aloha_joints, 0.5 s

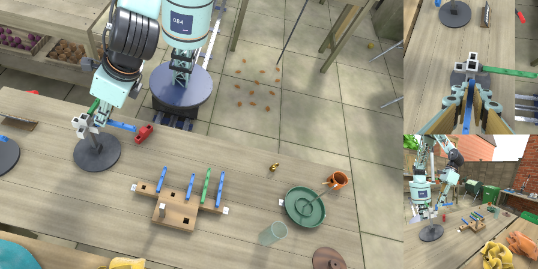R joints -5 50 74 -26 58 110, 977 -43 1032, 4 -37 -93, -100 1 -4, 11. Torso joints 159. Base. Camera 1386 271 1679, -56 -1 -83, -20 97 12
[-0.088, 0.868, 1.300, -0.454, 1.018, 1.928, 0.06, 0.159, 0.000, 0.000, 0.000]

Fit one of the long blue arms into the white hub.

[-0.088, 0.867, 1.309, -0.453, 1.012, 1.929, 0.00, 0.159, 0.000, 0.000, 0.000]
